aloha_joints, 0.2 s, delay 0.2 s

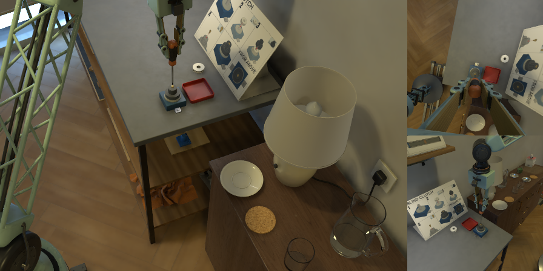R joints -43 37 86 -2 58 128, 648 568 260, 0 -3 -100, 99 11 0, 31. Torso joints 147. Camera 251 -539 1266, 27 56 -78, 92 -39 4
[-0.753, 0.647, 1.499, -0.029, 1.017, 2.225, 0.18, 0.147]

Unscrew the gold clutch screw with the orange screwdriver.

[-0.760, 0.652, 1.518, -0.044, 0.987, 1.989, 0.00, 0.146]
